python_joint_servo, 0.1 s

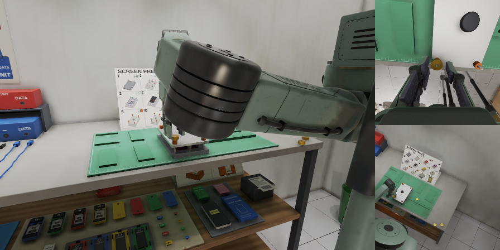R joints -102 99 72 115 74 102 159, 531 293 94, 0 0 -100, 10 -100 0, 34. Torso joints 592. Base. Camera -40 462 284, 90 -33 -28, -34 -94 1
arm.servo_j([-1.786, 1.728, 1.265, 2.005, 1.299, 1.775, 2.771])
arm.gripper.move(0.034)
torso.move(0.592)
base.move(0.000, 0.000, 0.000)

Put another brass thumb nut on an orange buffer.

arm.servo_j([-1.786, 1.807, 1.245, 2.055, 1.208, 1.738, 2.525])
arm.gripper.move(0.038)
